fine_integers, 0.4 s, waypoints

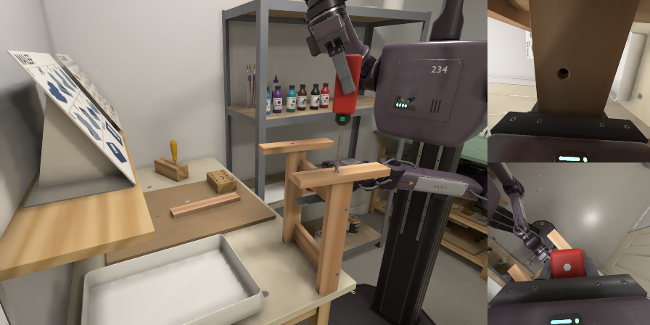R 508 9 520, -21 35 -91, 86 51 0, 42. L 503 -91 259, 95 -31 -1, -1 1 -100, 59. Base. Camera 1006 320 574, -57 -74 -36, -79 61 -1
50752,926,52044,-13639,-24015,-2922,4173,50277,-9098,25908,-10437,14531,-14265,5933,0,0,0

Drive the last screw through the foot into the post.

50810,922,51720,-13834,-23864,-2967,3171,50141,-9253,25048,-10233,14591,-14082,4934,-10,9,-2
